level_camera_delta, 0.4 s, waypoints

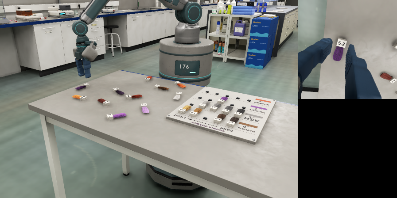R -334 412 1301, 7 100 -4, 81 -8 -58, 35. Base. Camera 478, 0 39 92, 100 0 0

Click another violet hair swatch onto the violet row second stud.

R494506501500503501500 B500500500
